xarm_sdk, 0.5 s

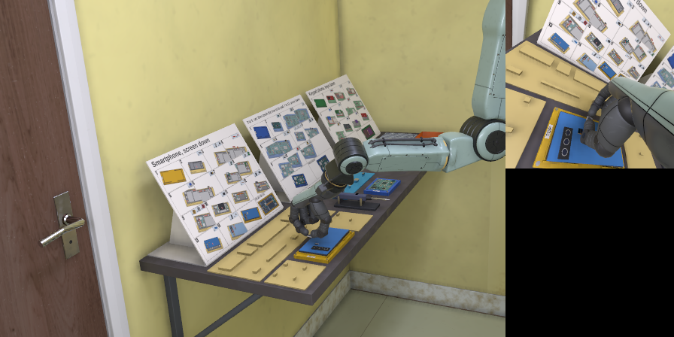R 506 253 31, 0 -1 -100, 97 -26 0, 0, tips 22 42 128, 25 70 130, 8 53 78, -13 51 69. Base. Camera -142 1501 649, 52 -80 -29, -85 -52 -9
arm.set_servo_cartesian([506.2, 252.8, 30.7, -179.9, 0.4, 75.1])
arm.set_gripper_position(2)
arm.move_thumb(22.4, 42.2, 128.4)
arm.move_index(24.6, 70.3, 130.2)
arm.move_middle(8.2, 53.0, 77.7)
arm.move_ring(-13.4, 50.5, 68.8)
base.move(0.0, 0.0, 0.0)

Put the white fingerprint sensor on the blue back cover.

arm.set_servo_cartesian([485.5, 261.1, 24.0, -179.8, 0.4, 86.8])
arm.set_gripper_position(0)
arm.move_thumb(22.6, 44.6, 127.3)
arm.move_index(25.1, 66.8, 128.5)
arm.move_middle(8.2, 52.5, 78.0)
arm.move_ring(-13.3, 49.8, 69.2)
base.move(-0.2, 0.0, 0.0)
